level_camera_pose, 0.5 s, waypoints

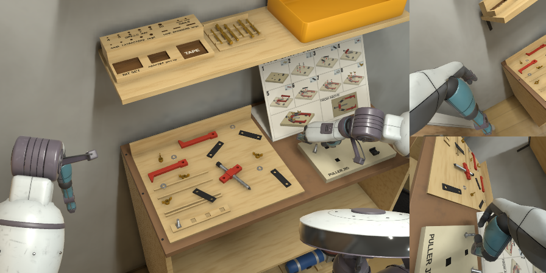R 348 1121 1045, 12 86 49, -96 -2 26, 11, tips 24 36 133, 26 81 135, 9 54 93. L -358 878 694, 0 100 0, 40 0 -92, 119, tips 22 14 152, 30 -130 154, 6 -130 154. Base. Camera 1195, -1 72 69, 100 2 0
R587780511512586549404498526011t500500500i500500500m500500500 L411719424500600500540500408119t500500500i500500500m500500500 B500500500

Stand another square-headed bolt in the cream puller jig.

R587777513500600500406501534011i500499500 L411720424
